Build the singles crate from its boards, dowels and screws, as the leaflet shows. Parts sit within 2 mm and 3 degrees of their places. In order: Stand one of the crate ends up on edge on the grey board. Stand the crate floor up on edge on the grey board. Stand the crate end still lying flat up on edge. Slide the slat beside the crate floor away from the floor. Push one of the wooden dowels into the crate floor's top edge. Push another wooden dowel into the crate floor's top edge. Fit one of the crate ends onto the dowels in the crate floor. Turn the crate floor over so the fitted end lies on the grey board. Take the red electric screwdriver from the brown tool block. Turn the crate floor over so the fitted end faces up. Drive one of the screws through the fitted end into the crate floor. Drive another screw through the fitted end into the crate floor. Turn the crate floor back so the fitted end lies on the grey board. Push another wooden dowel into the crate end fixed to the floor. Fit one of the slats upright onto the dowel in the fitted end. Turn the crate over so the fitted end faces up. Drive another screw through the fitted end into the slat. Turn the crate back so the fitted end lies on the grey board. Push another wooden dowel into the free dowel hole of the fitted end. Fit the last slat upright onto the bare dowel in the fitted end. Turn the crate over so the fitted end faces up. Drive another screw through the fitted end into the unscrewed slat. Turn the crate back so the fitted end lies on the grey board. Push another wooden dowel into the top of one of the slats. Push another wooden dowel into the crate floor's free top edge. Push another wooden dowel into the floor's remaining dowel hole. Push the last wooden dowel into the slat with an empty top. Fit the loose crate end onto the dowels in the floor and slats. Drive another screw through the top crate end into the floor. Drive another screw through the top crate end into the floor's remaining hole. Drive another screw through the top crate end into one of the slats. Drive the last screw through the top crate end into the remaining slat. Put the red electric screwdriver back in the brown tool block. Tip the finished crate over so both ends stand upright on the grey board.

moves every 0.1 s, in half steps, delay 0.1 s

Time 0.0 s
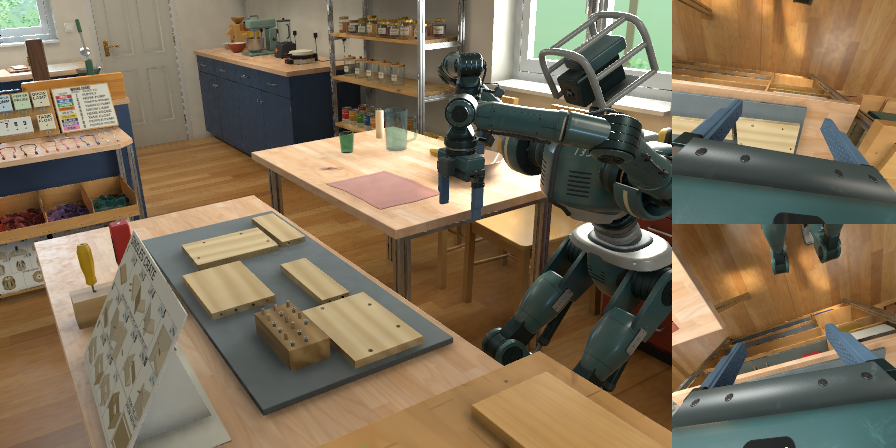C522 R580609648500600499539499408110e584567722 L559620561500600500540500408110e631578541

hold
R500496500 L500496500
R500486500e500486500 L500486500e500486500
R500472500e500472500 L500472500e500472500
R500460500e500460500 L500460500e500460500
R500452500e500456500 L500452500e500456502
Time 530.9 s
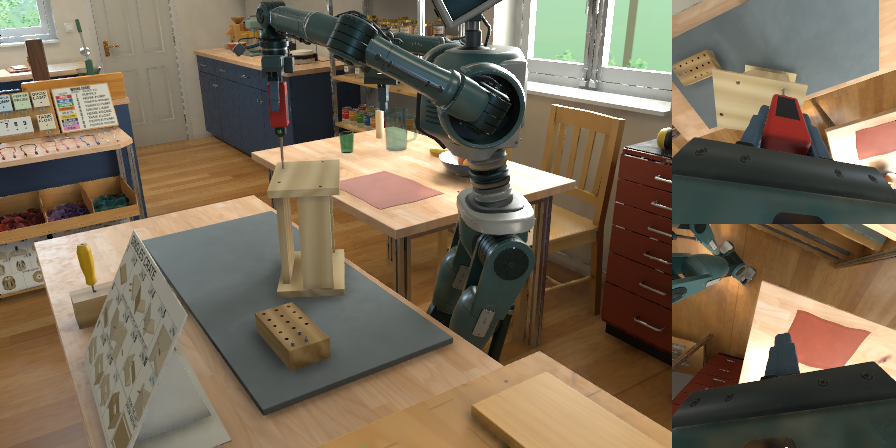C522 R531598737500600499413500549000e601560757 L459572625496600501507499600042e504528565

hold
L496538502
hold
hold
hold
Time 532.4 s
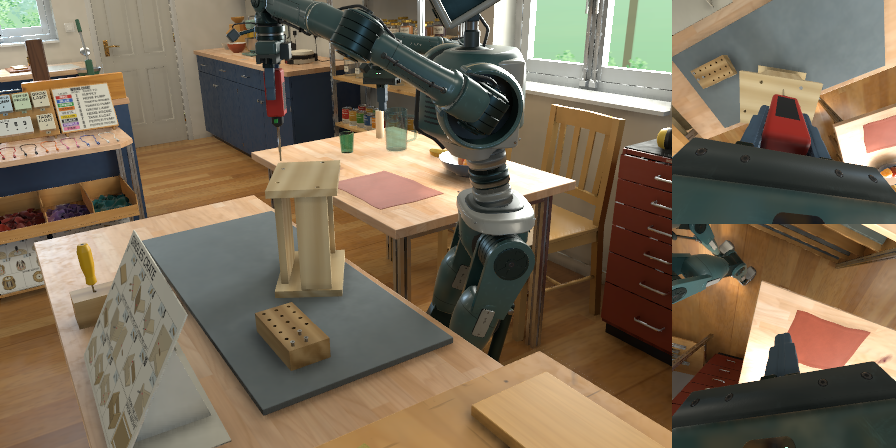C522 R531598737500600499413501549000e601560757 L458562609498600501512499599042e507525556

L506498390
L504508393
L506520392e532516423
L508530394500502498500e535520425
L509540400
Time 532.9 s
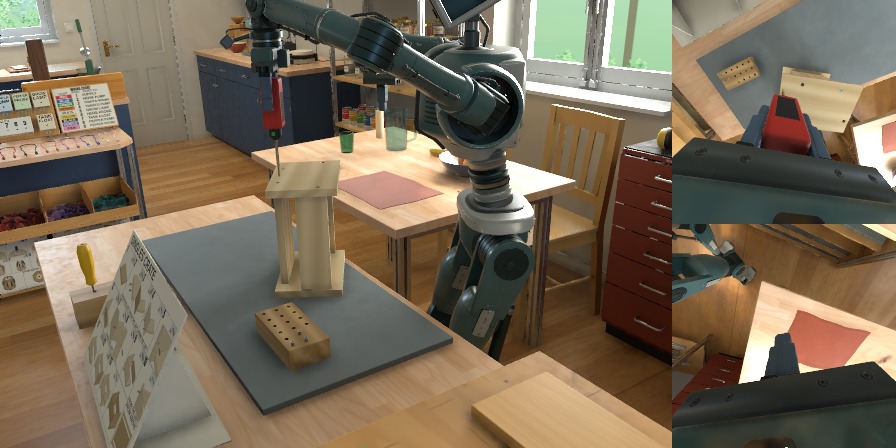C522 R531598737500600499413501549000e601560757 L460565580498600500513500599042e515528534

L508550404
L508558408498502500500
L511564412
L513568418
L514574422
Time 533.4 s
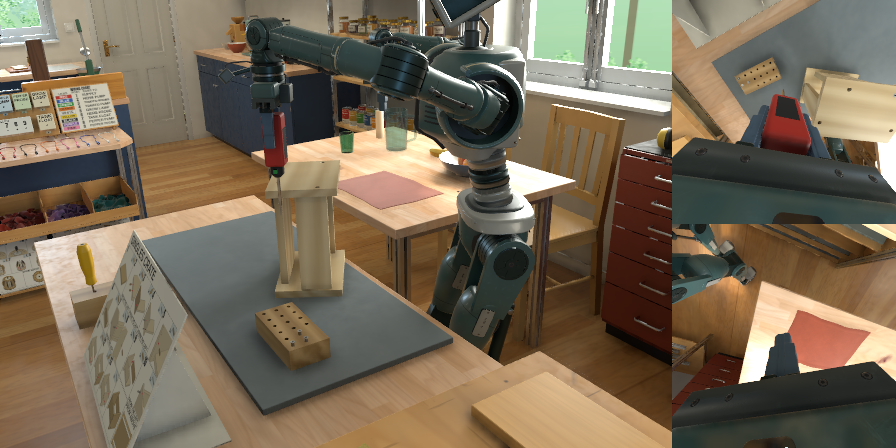C522 R531598737500600499413501549000e601560756 L462579555498600499514501599042e524538516

L514576424500502498500
L515578426
L515580429e536536467
L515582429500500500500e540534469
L515582431e537534473
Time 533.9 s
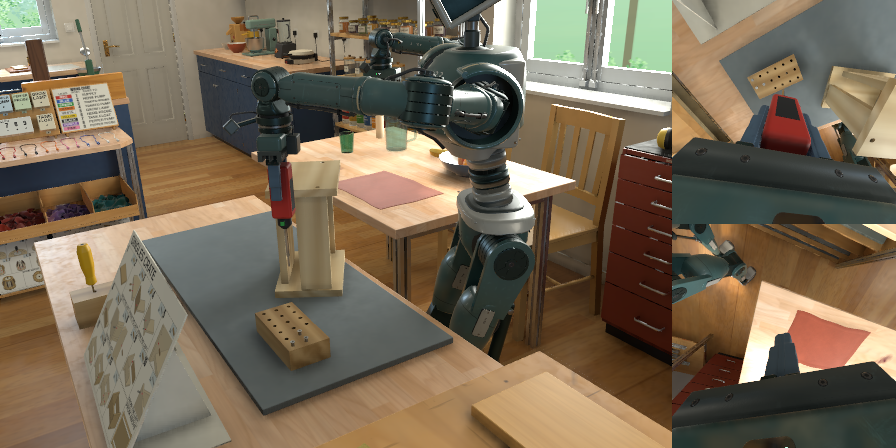C522 R531598737500600499413501549000e601560756 L466601535499600499515501599042e533549505

L516580433502502500500
L515578442
L512570452
L509554473
L504534487
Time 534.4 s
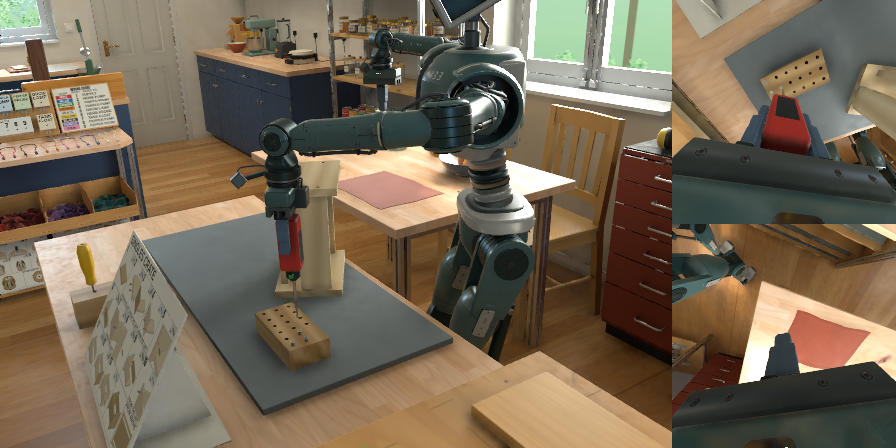C522 R531598737500600499413500549000e601560757 L469622520499600501516500599042e541558499

L501514496
hold
L500498500
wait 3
L500498502
L501498504
hold
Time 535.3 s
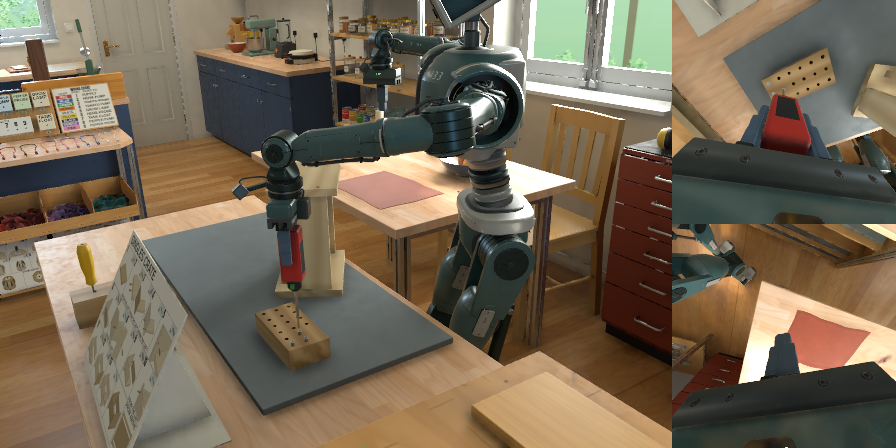C522 R531598737500600499413500549000e601560757 L469625519499600500516500599042e542559499

hold
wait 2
L500502500
L500506500
L500508498
L500506500
